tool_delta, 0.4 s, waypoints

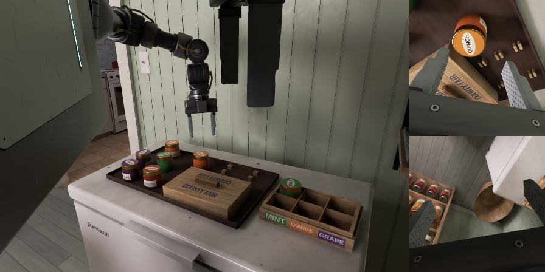R 36 41 269, 0 100 0, -11 0 99, 110. L -19 317 900, 3 98 -21, 99 0 16, 67. Camera 459, -1 34 94, 100 4 0

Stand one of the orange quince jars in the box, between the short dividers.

R500500500500500500500 L635401474500500500500
